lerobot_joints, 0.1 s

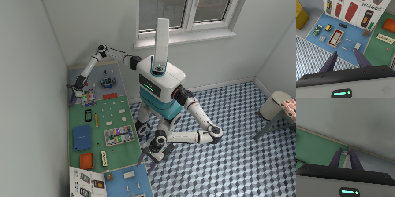R joints 90 77 -108 96 -115 50 49, 541 -502 853, 48 -15 -86, -31 -95 0, 34. L joints 105 70 -101 115 -107 71 53, 528 336 983, 50 3 -87, 7 -100 0, 70. Torso joints 348. Base. Camera 824 588 2122, -48 -42 -77, -70 71 5
{"right_j1.pos": 90.2, "right_j2.pos": 76.8, "right_j3.pos": -107.8, "right_j4.pos": 95.9, "right_j5.pos": -115.3, "right_j6.pos": 49.8, "right_j7.pos": 49.2, "right_grip.pos": 27, "left_j1.pos": 105.0, "left_j2.pos": 69.7, "left_j3.pos": -101.0, "left_j4.pos": 115.0, "left_j5.pos": -107.4, "left_j6.pos": 71.2, "left_j7.pos": 52.8, "left_grip.pos": 55, "t1.pos": 347.7, "forward.pos": 0.0, "left.pos": 0.0, "turn_left.pos": 0.0}

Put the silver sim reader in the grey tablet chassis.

{"right_j1.pos": 90.1, "right_j2.pos": 76.0, "right_j3.pos": -109.2, "right_j4.pos": 94.7, "right_j5.pos": -115.5, "right_j6.pos": 48.3, "right_j7.pos": 49.5, "right_grip.pos": 27, "left_j1.pos": 105.0, "left_j2.pos": 69.7, "left_j3.pos": -101.1, "left_j4.pos": 115.0, "left_j5.pos": -107.4, "left_j6.pos": 71.2, "left_j7.pos": 52.8, "left_grip.pos": 55, "t1.pos": 347.9, "forward.pos": -0.1, "left.pos": 0.0, "turn_left.pos": 0.0}
